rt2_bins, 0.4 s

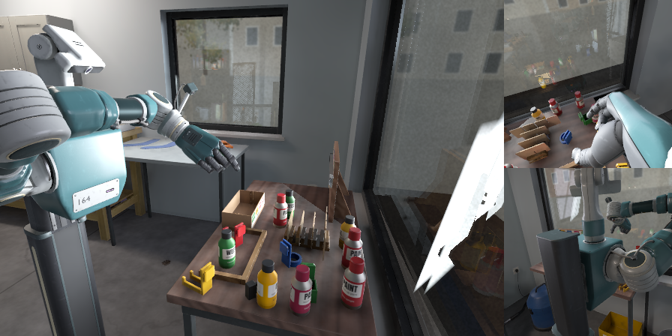R 425 176 342, 24 64 -73, 92 -38 -2, 37, tips 15 10 125, 15 82 126, 6 43 74, -10 40 66, -21 39 59. Base. Camera 806 -418 560, -44 84 -31, 88 47 2

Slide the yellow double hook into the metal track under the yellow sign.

0 114 106 74 123 135 46 170 128 128 128 128 127 128 128 128 129 128 128 128 128 128 128 128 128 128
